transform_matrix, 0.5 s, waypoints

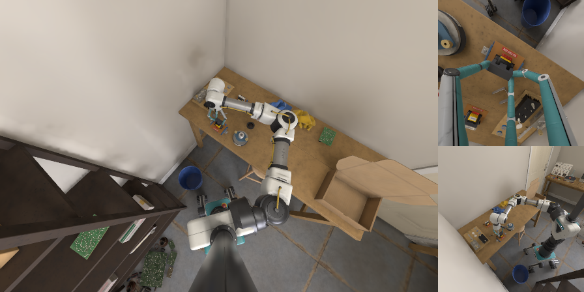R 654 -132 90, 1 2 -100, 79 62 2, 36, tips 0 -58 200, 6 4 200, -6 4 199. Base. Head -14 69. Camera 132 -21 962, 35 -9 -93, -25 -97 0
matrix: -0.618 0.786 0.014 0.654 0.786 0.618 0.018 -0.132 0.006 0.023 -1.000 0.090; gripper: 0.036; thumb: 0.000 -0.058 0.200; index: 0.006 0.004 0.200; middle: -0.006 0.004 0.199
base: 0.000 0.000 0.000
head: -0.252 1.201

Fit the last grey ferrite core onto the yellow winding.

matrix: -0.614 0.785 0.081 0.655 0.782 0.619 -0.069 -0.132 -0.104 0.021 -0.994 0.087; gripper: 0.021; thumb: 0.000 -0.033 0.199; index: 0.001 -0.013 0.195; middle: 0.000 -0.013 0.193
